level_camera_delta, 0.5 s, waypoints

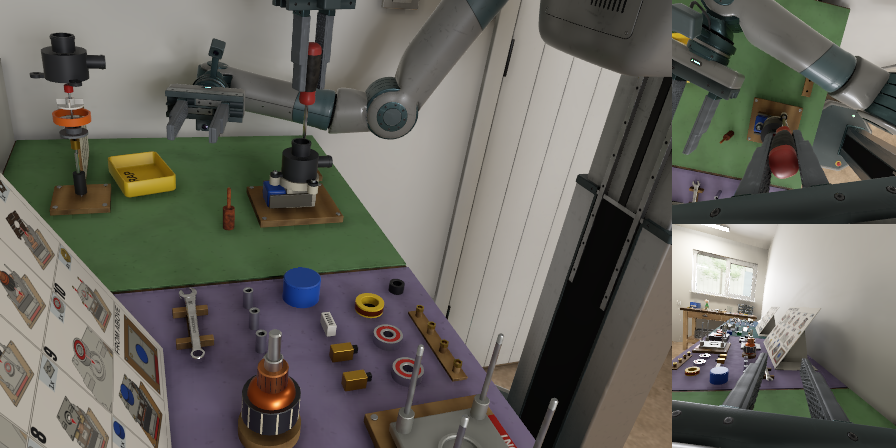R -186 330 851, 5 0 -100, -100 0 -5, 50. L -18 269 971, 0 100 0, 78 0 62, 29. Base. Camera 484, 5 48 88, 100 -10 0

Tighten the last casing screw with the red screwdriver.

R500500500 L501500503500349500471 B500500500
